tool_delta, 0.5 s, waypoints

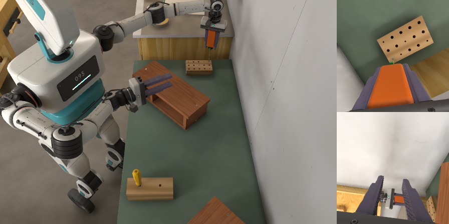R -7 862 857, 89 0 46, 0 100 0, 40. L 228 1025 1286, 0 100 -1, -94 0 33, 42. Base. Camera 1180, -1 78 62, 100 1 0

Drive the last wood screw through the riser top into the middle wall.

R500500500 L501499446500500500490 B500500500
